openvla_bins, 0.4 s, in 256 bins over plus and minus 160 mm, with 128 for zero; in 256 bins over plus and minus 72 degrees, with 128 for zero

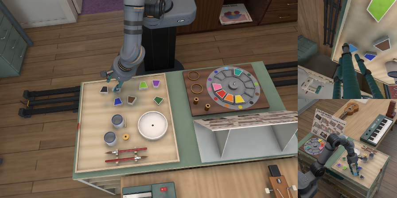R -169 -76 1009, -37 32 87, 87 46 20, 53. Base. Camera 880, -7 -50 -87

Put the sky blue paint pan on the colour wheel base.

128 135 140 128 128 128 106 128 128 128
